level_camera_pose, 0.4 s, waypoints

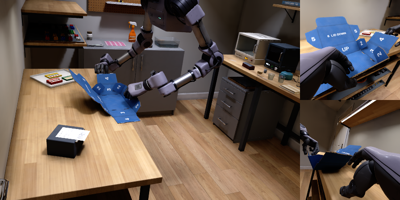R -239 610 1697, 22 66 -71, -36 -63 -69, 63, tips 15 8 124, 24 86 125, 5 86 125, -11 40 66, -27 37 59. L -42 613 1434, -18 83 52, 97 7 22, 21, tips 15 -28 124, 22 -64 126, 5 -64 125, -11 -40 66, -27 -38 60. Base. Camera 1485, 4 40 92, 99 -11 0
R440652674522566429464437431063t500500500i500500500m500500500r500500500l500500500 L490653609482583552597507522021t500500500i500500500m500500500r500500500l500500500 B500500500

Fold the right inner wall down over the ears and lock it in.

R431653672525561425439450439068t500498500i500501501m500502500 L490653609482584552597507522007t500492500i500506500m500507500
